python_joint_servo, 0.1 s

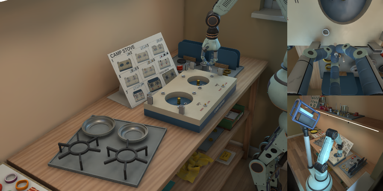R joints -18 21 119 -4 34 49, 395 126 961, 0 -1 -100, 88 -47 1, 1, tips 0 -7 145, 8 5 146, -9 5 146. Torso joints 309. Base. Camera -267 1684 1714, 51 -71 -49, -82 -56 -4
arm.servo_j([-0.310, 0.372, 2.083, -0.064, 0.599, 0.856])
arm.gripper.move(0.001)
arm.move_thumb(0.000, -0.007, 0.145)
arm.move_index(0.008, 0.005, 0.146)
arm.move_middle(-0.009, 0.005, 0.146)
torso.move(0.309)
base.move(0.000, 0.000, 0.000)

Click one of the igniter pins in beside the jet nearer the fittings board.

arm.servo_j([-0.405, 0.400, 2.051, -0.060, 0.604, 0.817])
arm.gripper.move(0.016)
arm.move_thumb(0.000, 0.012, 0.134)
arm.move_index(-0.017, -0.009, 0.126)
arm.move_middle(0.015, -0.009, 0.127)
